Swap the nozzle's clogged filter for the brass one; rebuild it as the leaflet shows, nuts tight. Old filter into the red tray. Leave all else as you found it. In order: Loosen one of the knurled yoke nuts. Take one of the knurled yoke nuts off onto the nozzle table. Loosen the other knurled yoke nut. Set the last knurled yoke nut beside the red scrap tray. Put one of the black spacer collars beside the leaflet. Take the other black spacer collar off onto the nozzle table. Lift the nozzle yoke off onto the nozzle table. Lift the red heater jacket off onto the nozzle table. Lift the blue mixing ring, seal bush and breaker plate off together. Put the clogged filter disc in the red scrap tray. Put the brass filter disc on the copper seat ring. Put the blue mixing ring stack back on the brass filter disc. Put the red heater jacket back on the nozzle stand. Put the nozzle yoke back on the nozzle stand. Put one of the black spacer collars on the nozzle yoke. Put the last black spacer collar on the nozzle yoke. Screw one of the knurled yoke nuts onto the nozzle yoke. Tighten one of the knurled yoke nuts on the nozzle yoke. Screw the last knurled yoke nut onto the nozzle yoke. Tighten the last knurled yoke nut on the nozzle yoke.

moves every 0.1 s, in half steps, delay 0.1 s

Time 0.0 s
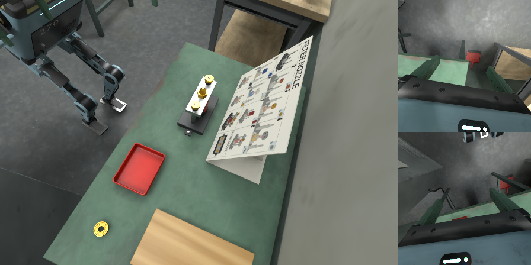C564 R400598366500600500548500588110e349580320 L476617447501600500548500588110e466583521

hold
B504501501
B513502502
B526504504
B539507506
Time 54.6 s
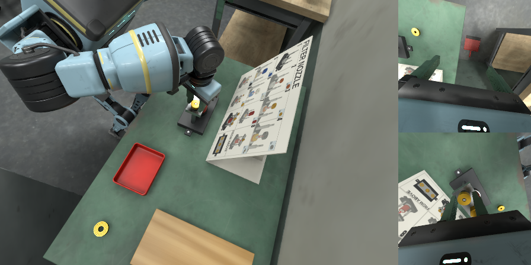C564 R509632339501600500432500573035e435579314 L533617438501600500543500590110e518584511

hold
hold
R500502500500454500488e506522489
R498500499500410500500
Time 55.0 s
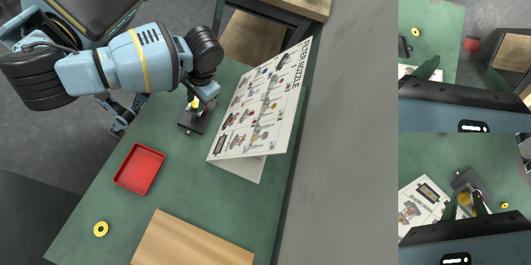C564 R509632339500600500418500557029e435580313 L533616438501600500543500590110e518584511

R497502500500394500500
R500502500500390500500
R500502500500392500492
R500502500498392499500
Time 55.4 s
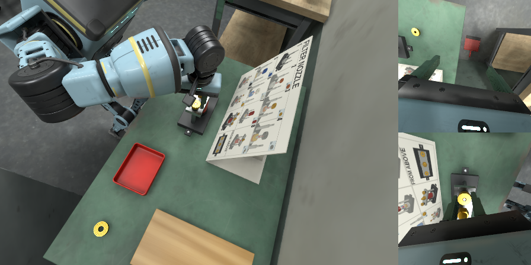C564 R509632339500600500401500488029e437586311 L533617438501600500543500590110e518584511

R501500498498392499500e504514495
R501500498500390500500
R501500498501392498500
R501500498501392498500e502510497
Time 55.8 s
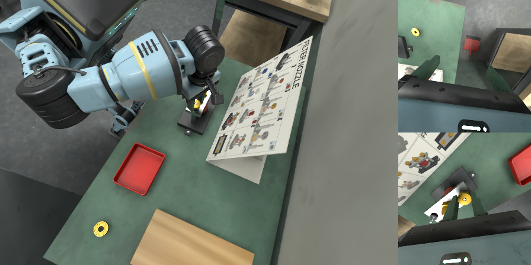C564 R508632339500600500441500419029e437589309 L533616438501600500543500590110e518584511

R503500500498392499500
R503500500500392497500e501504498
R503500500501392498500
R502500501501390498500
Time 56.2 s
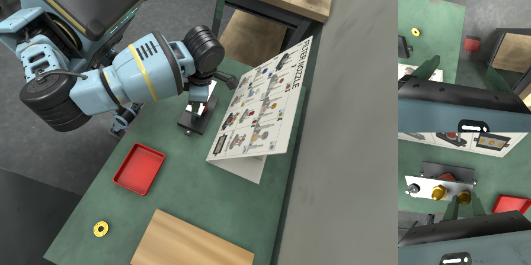C564 R508632339499600500529500404029e438591309 L533616438501600500543500590110e518584511

R502500501501392498500e502510497
R503500502501392498500
R503500502501392498500
R502500501500390500500
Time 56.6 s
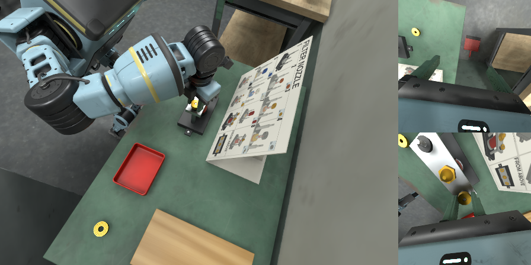C564 R508632339500600500589500455029e439593308 L533617438501600500543500590110e518584511

R500500503500392500500e503508500
R500500503501392498500
R500500503501392498500
R500500503500392500500
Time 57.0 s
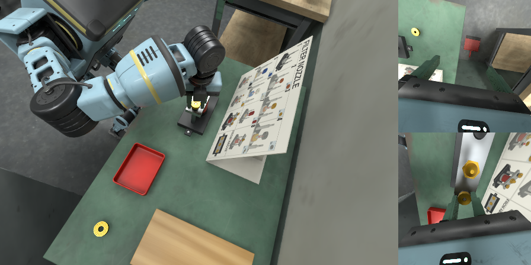C564 R509632339500600500597500525029e440596308 L533617438500600500543500590110e518584511

R500500503500390500500e501508498
R499500502501392498500
R499500502500392500500e497504498
R499500502500390500500
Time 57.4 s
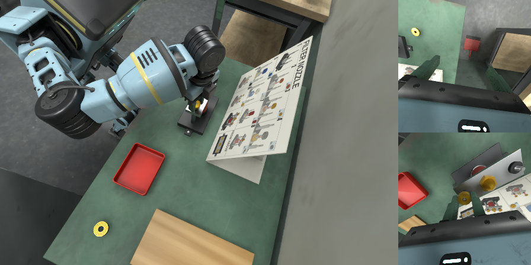C564 R509632339500600500548500588029e440597308 L533617438500600500543500590110e518584511

R499500502500392500500e498502499
R497500500500398500500
R497500500500436500500
R497500500500478500500
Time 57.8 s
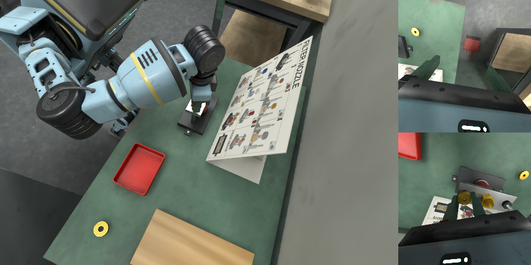C564 R509632339500600500482500598029e440598308 L533617438501600500543500590110e518584511

hold
hold
R500500500
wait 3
R498500499500546500510
R497500500500592500506
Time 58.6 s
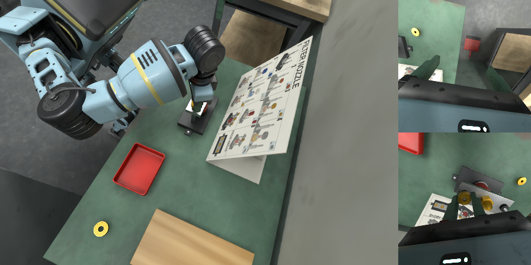C564 R509632339500600500494500600034e440598308 L533617438501600500543500590110e518584511

R497500500500606500500
R500500500502606501500e496486502
R500502500502608501500
R500500500500608500500
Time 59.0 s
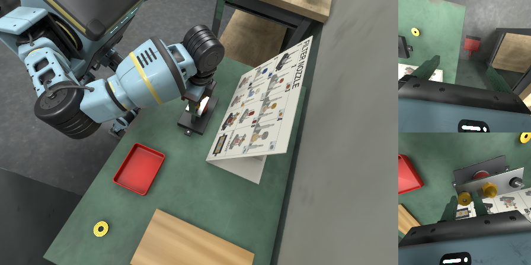C564 R509632339500600500560500580035e440596308 L533617438501600500543500590110e518584511

R500500500500608500500
R500500500500608500500e496486502
R500500500500608500500
R500498500500608500500
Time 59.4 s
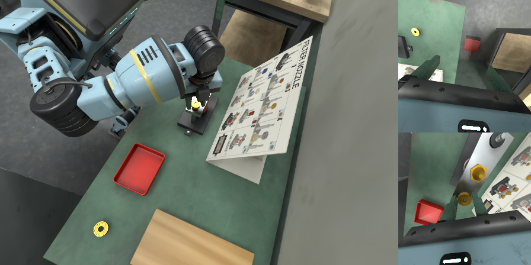C564 R509632339500600500599500510035e439593309 L533616438501600500543500590110e518584511

R500502500502608501500
R500500500500608500500e495484504
R500500500500608500500
R500498503500608500500
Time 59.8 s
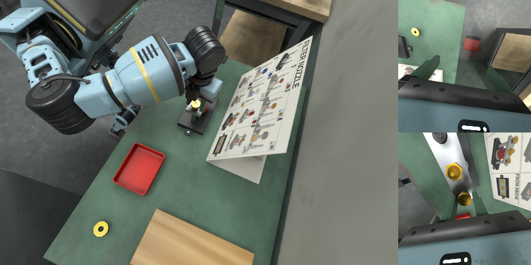C564 R509632339500600500575500434035e438591309 L533617438500600500543500590110e518584511

R500500500500608500500e495484504
R500500500500608500500
R500500500500608500500
R500500500500608500500
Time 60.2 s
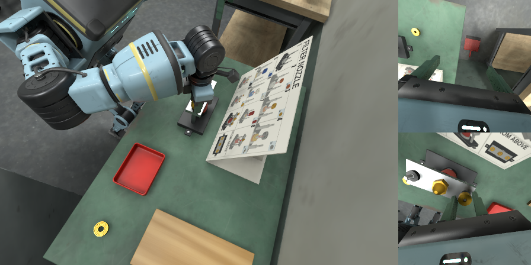C564 R509632339500600500493500400035e437588310 L533616438501600500543500590110e518584511

R500500500500608500500e495482506
R502500501500608500500
R502500501500608500500
R500500500502608501500e495482506
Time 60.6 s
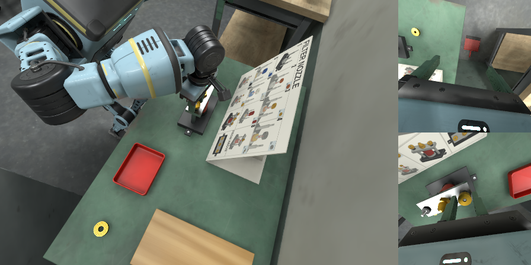C564 R509632339500600500429500429035e436585311 L533617438501600500543500590110e518584511

R500500500502608501500
R500498500500608500500
R499500502500608500500
R499500502500608500500e494476511
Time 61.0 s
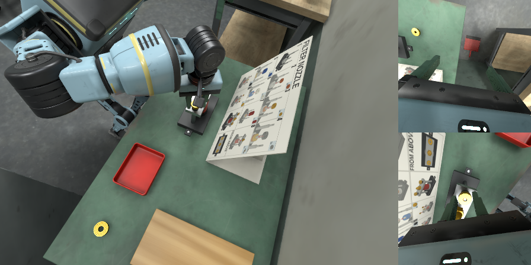C564 R509632339500600500400500504035e435581313 L533617438501600500543500590110e518584511

R500500500502608501500
R502500501502602501500
R500502500499562502500
R500500500500522500500
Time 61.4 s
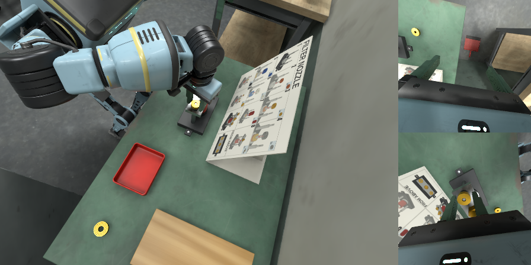C564 R509632339500600500432500573035e435577315 L533617438501600500543500590110e518584511

hold
hold
R500500500500454500488e508524489
R501500498498408499500e512548477
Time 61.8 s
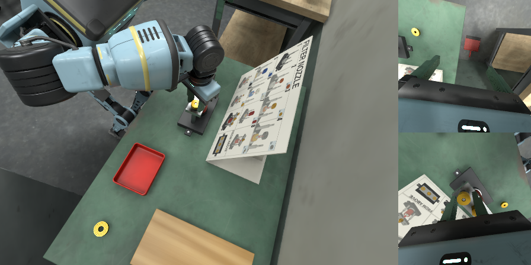C564 R509632339500600500424500565029e435579314 L533617438501600500543500590110e518584511

R500500500500392500500
R500500500500390500500
R500500500498392499492
R501500498498390499500
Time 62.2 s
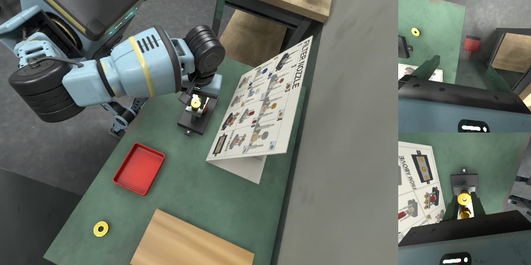C564 R509632339500600500400500499029e437586311 L533616438501600500543500590110e518584511

R501500498501392498500
R501500498501392498500
R503500500500392497500
R503500500500392497500e501506498
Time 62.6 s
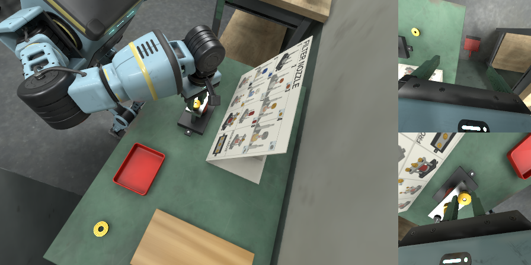C564 R508632339499600500441500419028e438590309 L533616438501600500543500590110e518584511

R503500500500392497500e502498501
R503500500501392498500
R504500501501390498500
R504500501501392498500
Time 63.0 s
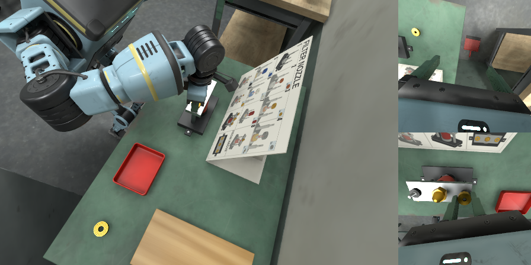C564 R508632339499600500509500400028e438592309 L533616438501600500543500590110e518584511

R503500502501392498500e501506498
R503500502501392498500
R503500502501392498500
R503500502501390498500
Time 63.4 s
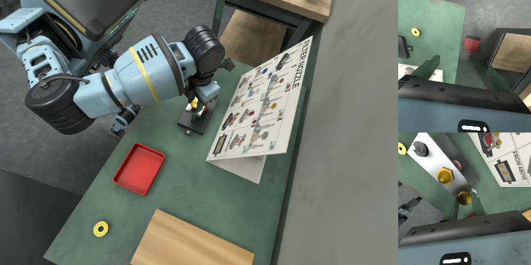C564 R508632339499600500578500438028e439594309 L533616438501600500543500590110e518584511

R502500504501390498500
R502500504501392498500e503506500
R502500504500392500500
R500500503500390500500
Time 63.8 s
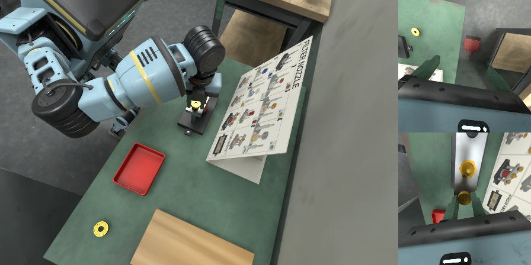C564 R509632339500600499597501525028e440596308 L533617438501600500543500590110e518584511

R500500503501392498500
R499500504500392500500e500500500
R499500504500390500500e493488500
R498500503500390500500
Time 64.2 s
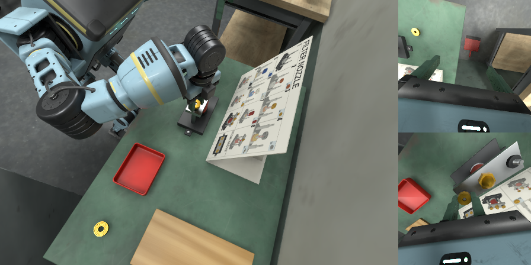C564 R509632339500600499557500582028e440596308 L533616438501600500543500590110e518584511

R499500502500392500500
R499500502500400500500
R497500500500436500500e498502499
hold
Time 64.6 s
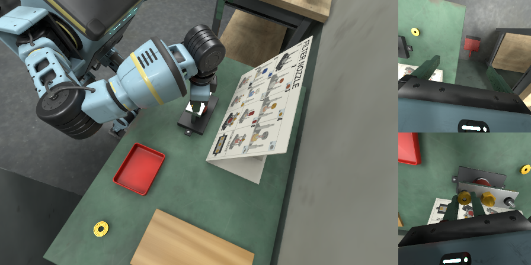C564 R509632339501600500484500599028e440598308 L533617438501600500543500590110e518584511

hold
hold
R497500500502546501510
R497500500502594501506
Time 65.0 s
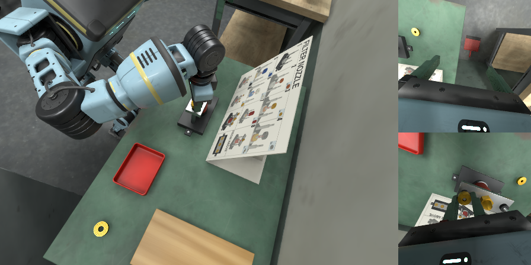C564 R509632339500600500493500600037e440598308 L533617438501600500543500590110e518584511

R500500500500610500500
R500500500500610500500e496484502
R500500500502610501500
R500500500502612501500
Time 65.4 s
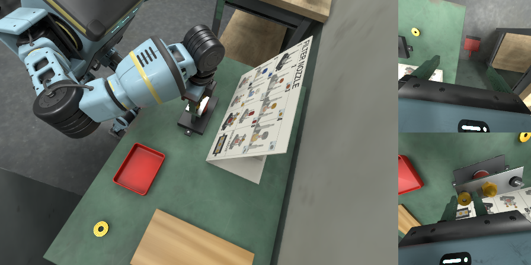C564 R509632339500600500562500579034e439595308 L533616438501600500543500590110e518584511

R500500500500610500500
R500500500500610500500e493482502
R500500500500610500500
R500500500500610500500
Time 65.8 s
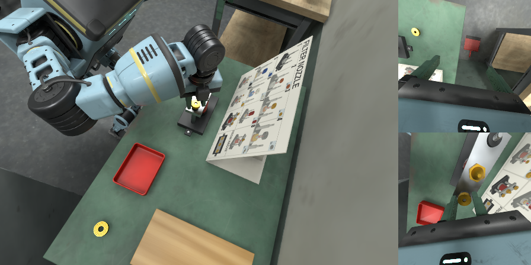C564 R509632339500600500600500507034e438592309 L533617438501600500543500590110e518584511

R502500501502612501500
R500500500502612501500e495484504
R500500500500610500500
R499498502500610500500
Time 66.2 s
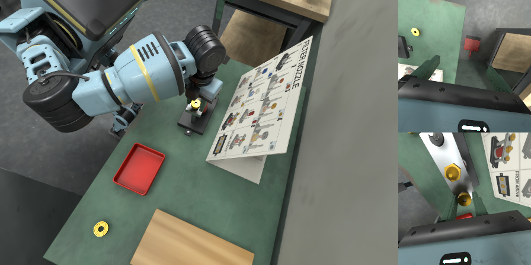C564 R509632339500600500572500430034e438589310 L533617438501600500543500590110e518584511

R500500503500610500500
R500500500500608500500e495480506
R500500500500610500500
R500500500500612500500
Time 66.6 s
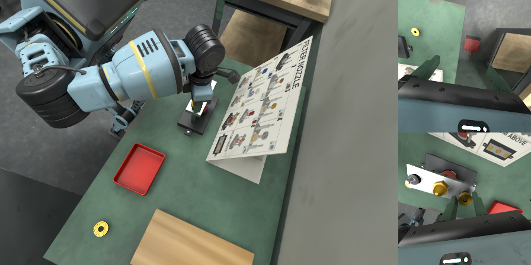C564 R509632339500600500497500400034e437586311 L533617438500600500543500590110e518584511

R500500500502610501500
R500500500502610501500e497480508
R500500500500610500500
R502500501500602500500
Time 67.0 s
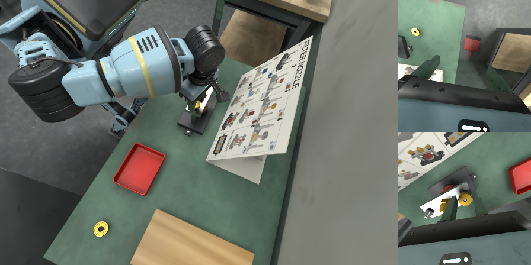C564 R509632339500600500417500444034e436582312 L533616438501600500543500590110e518583511

R500500500500566500500
hold
hold
hold
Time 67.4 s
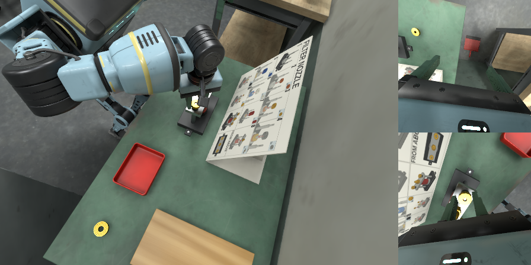C564 R509632339500600500405500470034e435581312 L533617438501600500543500590110e518584511

R500500500500454500488e509524492
R500500500500408500500
R500502497500390500500
R503500500498390499500
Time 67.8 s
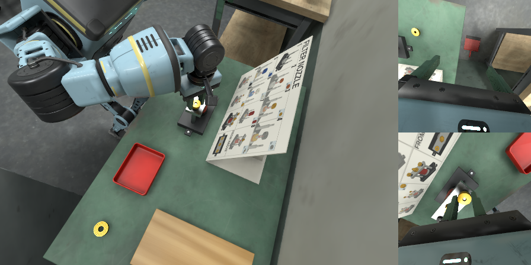C564 R508631339500600500434500425029e437586310 L533616438501600500543500590110e518584511

R503500500498390499500
R503500500501388498492e502510497
R504500501501388498500
R504500501500390497500
